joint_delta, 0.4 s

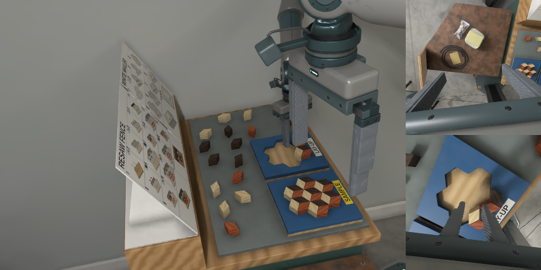R joints 56 84 -101 134 -129 61 -36, 314 -425 79, 4 1 -100, -99 -11 -4, 39. L joints 121 31 -102 82 -65 98 -130, 646 198 549, 0 0 -100, 0 -100 0, 128. Torso joints 925. Base. Camera 965 610 955, -26 -79 -56, -91 39 -13

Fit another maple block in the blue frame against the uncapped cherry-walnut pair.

R509558538368638442494500 L500500500499500500499500 B500500500
